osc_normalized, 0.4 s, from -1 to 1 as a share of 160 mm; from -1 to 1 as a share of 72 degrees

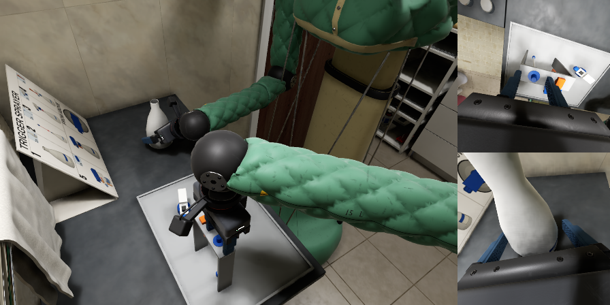R 603 -216 45, 26 -79 -56, -95 -31 0, 110. L 688 301 188, 0 0 -100, 0 -100 0, 50. Camera 851 545 693, -42 -59 -69, -83 55 4

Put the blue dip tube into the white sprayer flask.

[0.000, -0.001, 0.000, 0.000, 0.000, 0.000, -0.28, 0.000, -0.001, 0.000, -0.001, -0.005, -0.001, 0.82]
